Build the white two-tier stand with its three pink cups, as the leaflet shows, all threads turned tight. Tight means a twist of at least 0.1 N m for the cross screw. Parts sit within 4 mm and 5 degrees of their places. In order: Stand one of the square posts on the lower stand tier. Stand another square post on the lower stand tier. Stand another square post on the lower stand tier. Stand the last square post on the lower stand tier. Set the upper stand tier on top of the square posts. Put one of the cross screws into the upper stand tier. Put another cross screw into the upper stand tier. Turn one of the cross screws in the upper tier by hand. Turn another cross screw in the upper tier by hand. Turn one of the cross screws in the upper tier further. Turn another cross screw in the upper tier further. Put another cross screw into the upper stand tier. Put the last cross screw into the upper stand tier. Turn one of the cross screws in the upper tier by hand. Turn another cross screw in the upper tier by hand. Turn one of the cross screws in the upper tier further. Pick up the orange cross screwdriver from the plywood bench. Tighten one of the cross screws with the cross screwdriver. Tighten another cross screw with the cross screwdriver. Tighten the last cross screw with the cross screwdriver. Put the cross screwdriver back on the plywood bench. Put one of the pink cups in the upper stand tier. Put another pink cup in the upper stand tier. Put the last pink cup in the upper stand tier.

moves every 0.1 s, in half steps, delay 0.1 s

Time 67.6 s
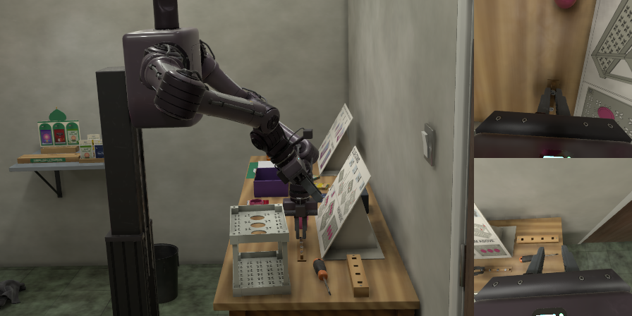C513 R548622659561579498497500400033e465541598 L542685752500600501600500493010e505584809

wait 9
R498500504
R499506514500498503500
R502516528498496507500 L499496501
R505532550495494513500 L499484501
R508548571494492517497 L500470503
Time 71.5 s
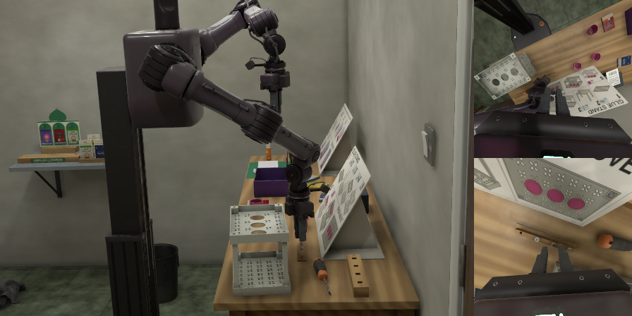C513 R541679733500600500535500406020e511573674 L526582759499600500554500584009e507503829

hold
R496498496 L496498496
hold
L496498496
R497498497
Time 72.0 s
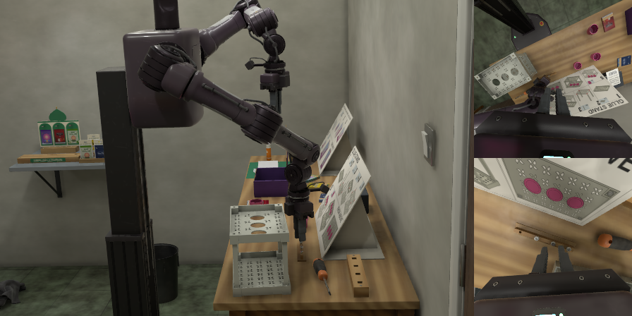C513 R540679732500600500535500406020e511573674 L526582759500600500554500584009e508503829

hold
hold
R499508499
R501518499
R500520497
R499520499
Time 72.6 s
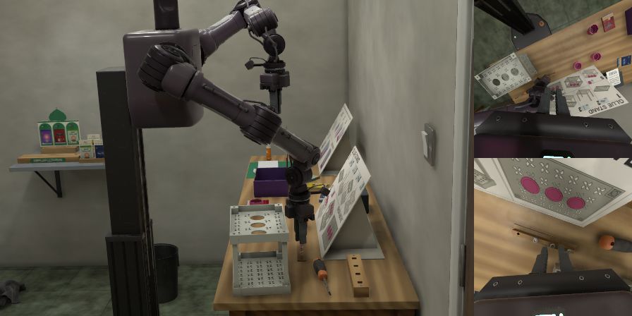C513 R541681732500600500535500406020e510574675 L526582759500600500554500584009e508503829

R499518499
R499514499500500500479
hold
hold
hold
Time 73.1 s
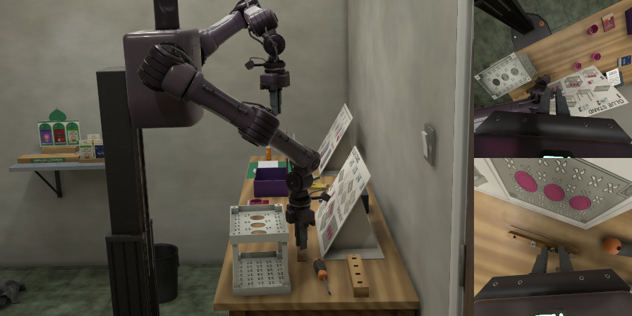C513 R541685732500600500535500406020e509576678 L526582759500600500554500584009e508503829

R497500497
hold
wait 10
R497498497
R497486497
R497470497
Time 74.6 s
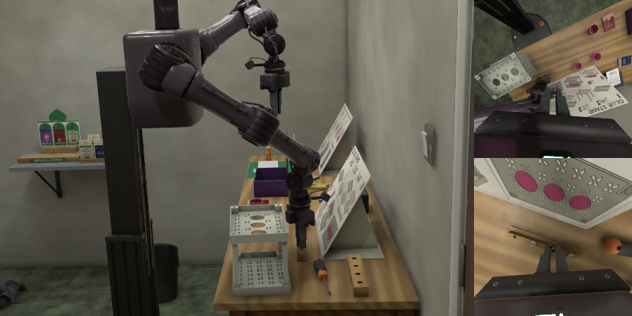C513 R541685732500600500535500406009e509576677 L526582759500600500554500584009e508503829

R502454493500496500500
R509440486500488500500
R520428474500474500500
R529420460500462500500
R533414456500458503500
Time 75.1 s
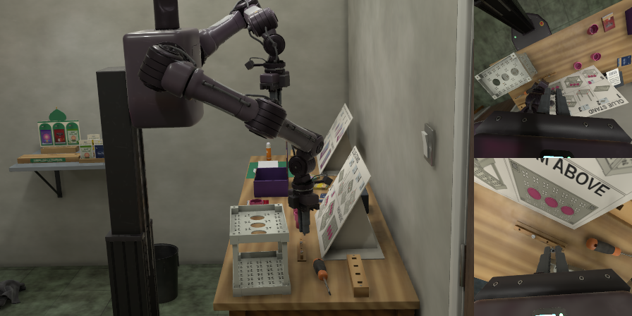C513 R545670728501600500548500412009e513569670 L526582759500600500554500584009e508503829

R533414456500458503500 L497500497
R533414456500456500500 L498510491e505492490
R532416455500456500500 L495522483e508484482
R525418447500452500500 L494542470e519482464
R514424438500448500500e506426454 L493562457e533494453
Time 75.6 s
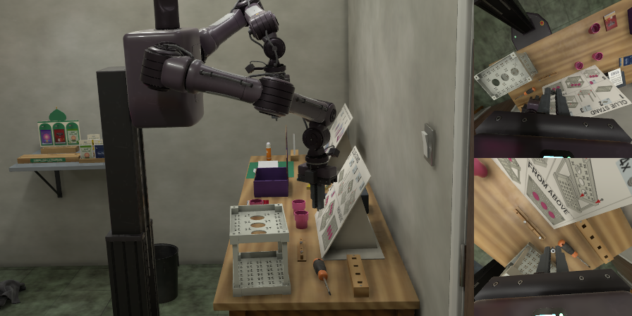C513 R553648717500600500577500436009e519553657 L526585757500600500554500584009e508501827

R495438423499444501500e497428440 L495572450e546514447
R475454414499442501500e482448427 L495578447e552530441
R457478415501446501500 L492580447e552542441
R446496417501450501500 L492580447e549556438
R437508419500454500500 L492580447e544556438
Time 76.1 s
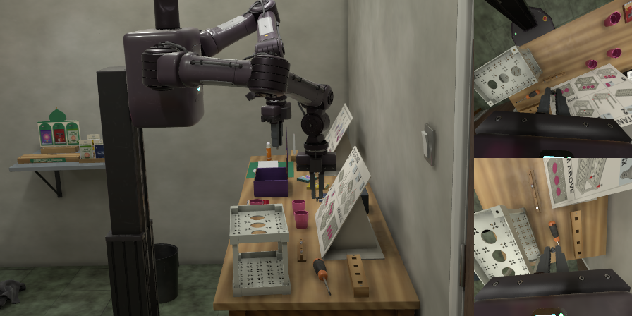C513 R549634695500600500599500488009e515538638 L525607743499600501554500584009e520506811

R434512422499456501500 L492580450e535550435
R433514423499456501500 L492582450499500499500
R434514425500458500500 L495580450
R437514428500460500500 L495576453
R441512435499462501500 L495568459
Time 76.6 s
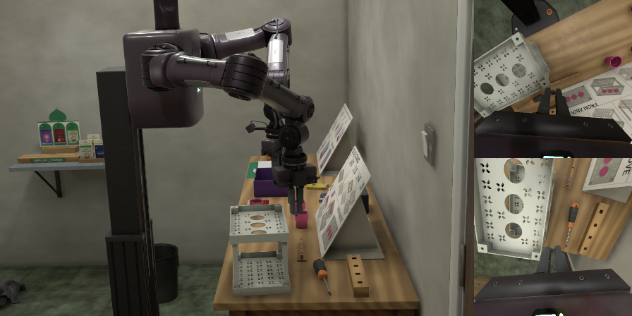C513 R532638673500600500596500529009e501535618 L524630729500600501554500584009e530521793

R455508454500472500500 L496548471e507554472
R473504473500484500500e468506477 L496528484e502544490
R486500491499492501500 L499514496e500520492
hold
R500498503
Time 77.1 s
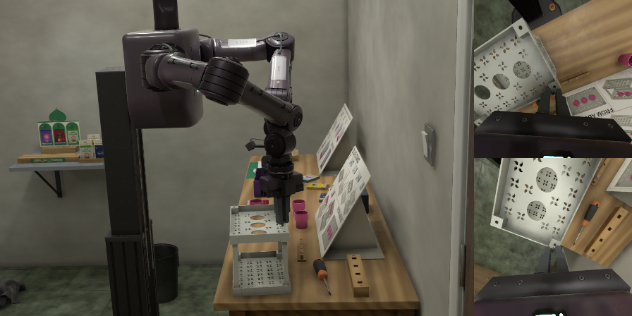C513 R523640664500600500588500547009e489536608 L524640722500600500554500584009e532532785

hold
hold
hold
L498498504
R498500504 L498498507
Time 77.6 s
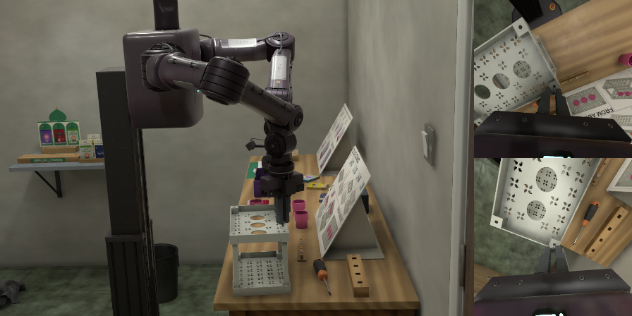C513 R523640664500600500588500547009e490536608 L524640722500600500554500584009e532532785

hold
hold
hold
hold
R499502501501490499500 L497510503500488500500
R500508503501482499500 L498520504500478500500
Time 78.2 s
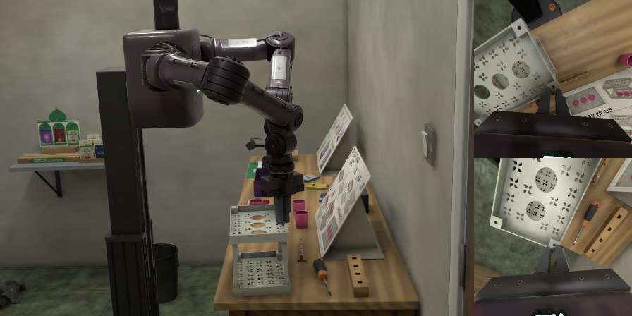C513 R523640664500600500588501547009e490536609 L524640723500600500554500584009e532532786

R500512503500478500500 L498520504500482500500
R503514503499478499500 L497516503499490499500e498526504
R501514504499486499500 L497514503e498526507
R498512504500494500500 L499512501e498524507
R496510501 L499506501
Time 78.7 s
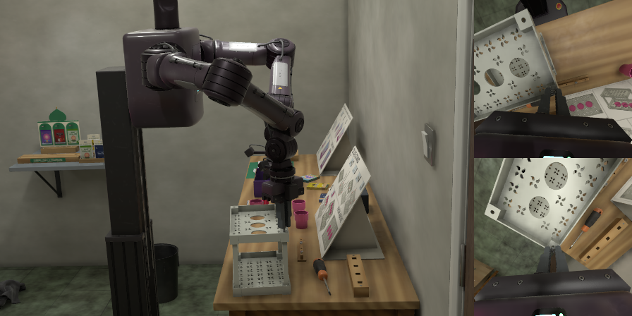C513 R524643664500600500579500561009e491537610 L524645723500600500543500590009e531538787

R497508500
hold
hold
R499502501500548500500 L497502503500548500500
R499502501500596500500 L497502503500596500500
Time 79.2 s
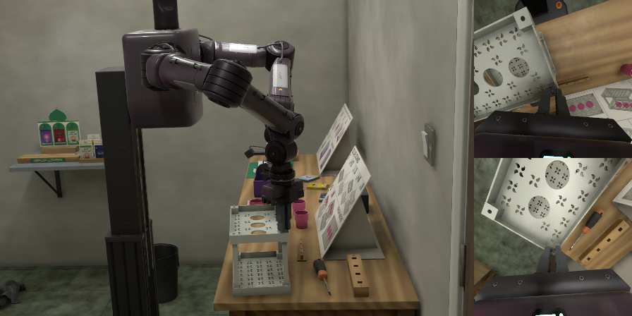C513 R524645664500600500578500562009e491537610 L524645723500600500543500590009e531540787

R496502501500614500500 L497502503500614500500e502466479
R496502501500616500500e496514498 L497504503500616500500
R496502501500616500500 L497504503500616500500
R499502501500616500500 L497504503501616499500e499464469
R497502503500616500500 L498504504501616499500e498480477
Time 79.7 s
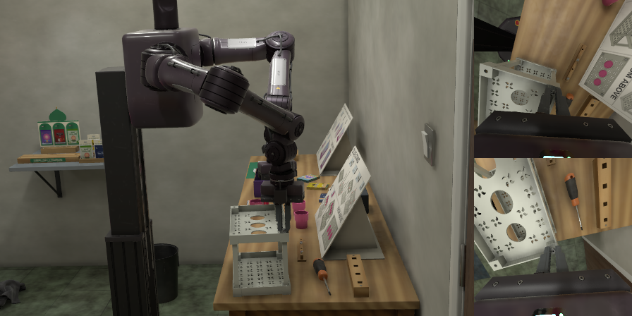C513 R524645664500600500595500467009e489541609 L524645723500600500599500513009e532531782

R497502503500616500500 L498504504500616500500e499494493
R497502503500616500500 L497502503500616500500e500500497
R497502503500616500500 L498504504500616500500e500506497
R497502503500616500500 L497504503500616500500e500502497
R497502503500616500500 L497502503500614500500e500502500
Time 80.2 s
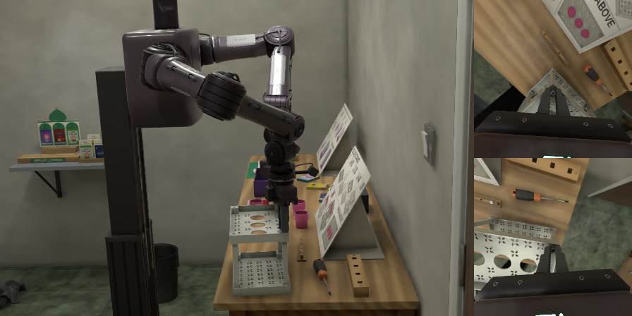C513 R524645664501600500526500403009e487545608 L524645723500600500565500424009e531528780

R499502501500616500500 L497504503500614500500e500506497
R499502501501616501500 L498504504500616500500e500504497
R499502501501614501500 L498504504499616499500e500502500
R497502503500616500500 L498504504499616499500e500510503
R497502503500616500500 L498504504500614500500e500500497
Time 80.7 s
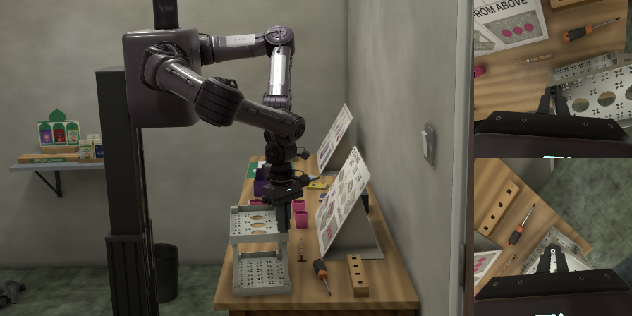C513 R524645664501600501419501441009e486548608 L524645723500600500454500411009e531528779

R499502501501616501500 L497504503500614500500e500500497
R499502501501616501500 L499504501500616500500e500506497
R499502501499614501500 L497504503500616500500e500506500
R499502501499614501500 L498504504500616500500e500500497
R499502501501616501500 L498504504500616500500e500502497
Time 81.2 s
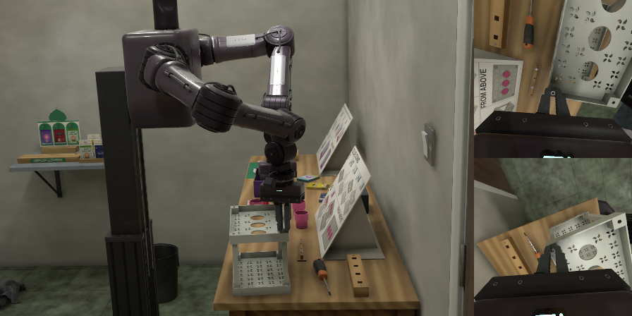C513 R524645664501600500410501544009e484551608 L524645723500600500400500500009e531528780

R499502501500616500500 L499504501500614500500e500504497
R499502501500614500500 L497504503500614500500e500504497
R497502503500614500500 L497504503500616500500
R499502501500610500500 L499504501500610500500
R499502501500576500500 L497504503500576500500
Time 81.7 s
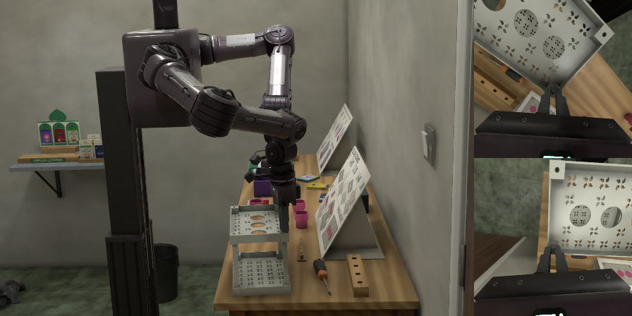C513 R524645664501600500486500599009e483554608 L524645723500600500444500583009e531526778

R499502501500540500500 L497504503499540499500
R497502503500524500500 L498504504500524500500
R497502503500522500500 L498504504500522500500
R499502501500522500500 L497504503500520500500
R499502501500520500500 L497504503500520500500
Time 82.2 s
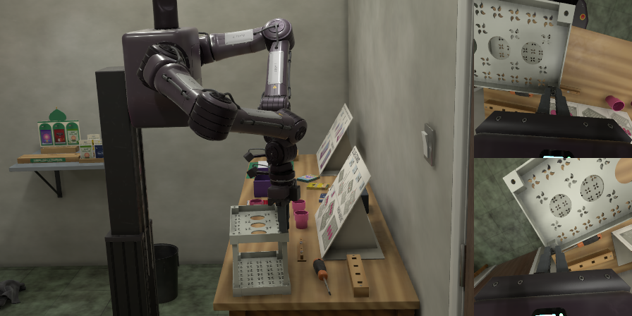C513 R524645664501600500539500592009e482555608 L524646723500600500494500600009e530522775

R499502501500520500500 L497504503500522500500
R497502503500520500500 L497504503500522500500e495488483
R497502503500520500500e494516503 L499504501500520500500e490476468
R498504504501520499500e480546508 L497504500500520500500e485466457
R500506500503518500512e467566514 L497504503500520500511e481464452
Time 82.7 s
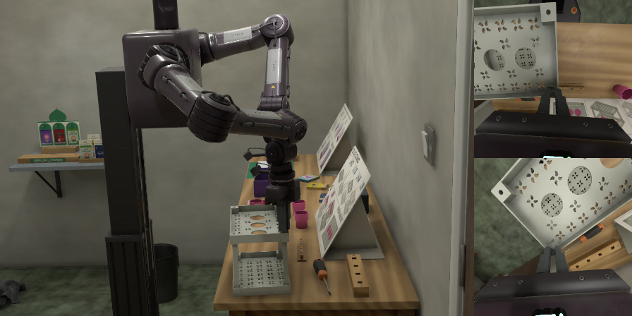C513 R524645664501600500556500583009e481557608 L524646723500600500514500599009e529518770

hold
R497506500500504500500e491520505
hold
hold
hold
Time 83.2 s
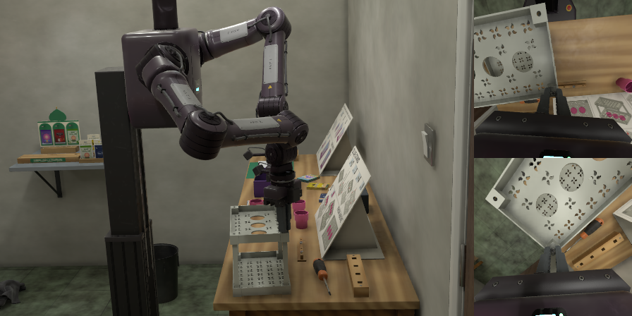C513 R524645664501600501565498576009e476566609 L524646723500600500524500597011e527513765

R496502501499488501500 L497498500500490500500
R494502503497446500500e523468495 L497498500500446500500
R497502506499402499500e537434490 L499498501500402500500
R498500504500384500500e531440493 L500500503499386499500e519542548
R500496503500382500500 L498500504499382499500e521570567
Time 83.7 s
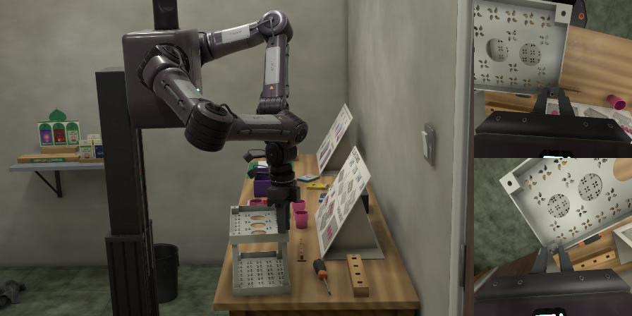C513 R524646664500600500531500595021e481559608 L524646723500600501486499599020e528517768

R497498503500382500500 L497500506500382500500
R497498503500382500500 L498498504500384500500
R496498501500382500500e508486500 L497498500500382500500
R496498501500382500500 L497500500500382500500
R497498503499382499500 L497500503500382500500
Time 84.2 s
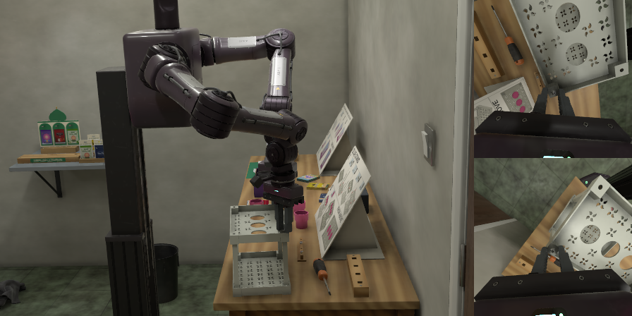C513 R524646664500600501428500569021e483553608 L524646723500600500405500530020e532531781

R498500504499382499500 L497500503499382499500
R497498503500382500500e508488500 L500500503499384499500
R497498503500382500500 L497500503500384500500
R499498501500382500500 L496498501500382500500e497526511
R497500500500382500500 L497498500500382500500
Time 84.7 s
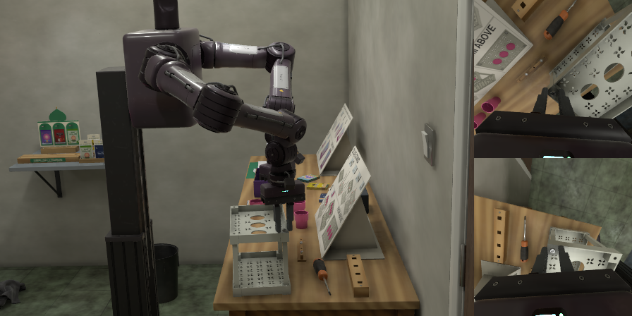C513 R524646664500600500406500465021e485551608 L524646723500600500431500428020e531542788

R497498500500382497500 L499500501500382500500
R496498501499384499500e510486502 L497500503500382500500e492530510
R499498501500384500500 L497500503500382500500
R500498503500382500500 L499500501500382500500e499506499
R499500501500382500500 L500500503500382500500
